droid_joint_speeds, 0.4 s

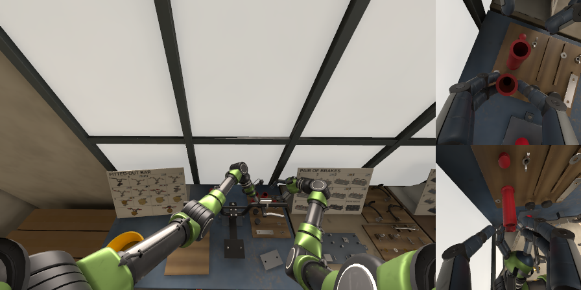R joints 34 13 83 55 -79 161, 540 -324 914, 1 71 -71, -100 1 0, 45, tips 0 -32 145, 12 31 146, -12 31 147. L joints -33 38 44 45 -95 36, 536 -222 877, 11 -44 -89, -97 -25 0, 23, tips 0 20 144, 12 -21 146, -12 -20 146. Torso joints 693. Base. Camera 117 -2 1703, 72 1 -69, 1 -100 0

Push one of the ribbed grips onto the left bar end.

[0.00, 0.00, 0.00, 0.00, 0.00, 0.00, 0.64, 0.000, 0.000, 0.000, 0.000, 0.000, 0.000, 0.000, 0.000, 0.000, 0.00, -0.03, 0.15, 0.01, -0.09, 0.09, 0.94, 0.000, 0.000, 0.000, 0.000, 0.000, 0.000, 0.000, 0.001, -0.002, 0.000, 0.000, 0.000, 0.000]
